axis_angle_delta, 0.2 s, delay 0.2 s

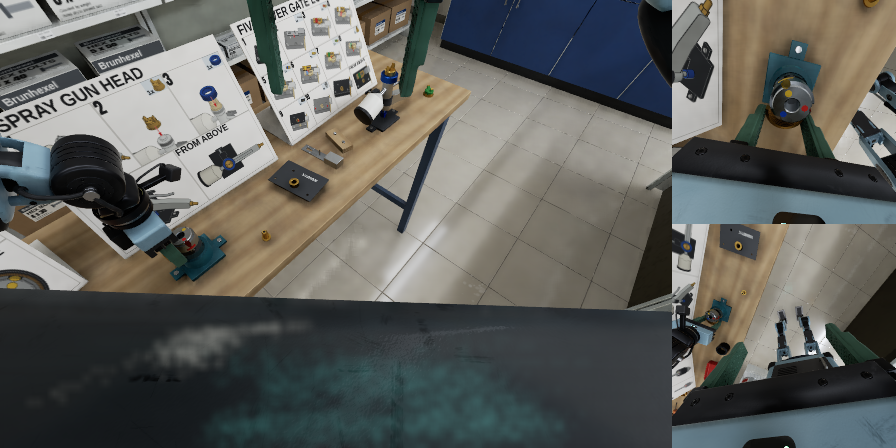R 365 7 394, 0 0 -100, 0 -100 0, 110. L 349 324 70, 0 1 -100, -64 -77 -1, 50. Base. Camera 111 3 530, 56 2 -83, 4 -100 0

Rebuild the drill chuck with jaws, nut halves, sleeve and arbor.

right position: 0.0 0.0 -0.1; rotation: 0.39 0.92 -0.07 0.1
left position: 1.1 -1.0 -0.4; rotation: -0.50 -0.74 -0.45 0.1; gripper: 4.0
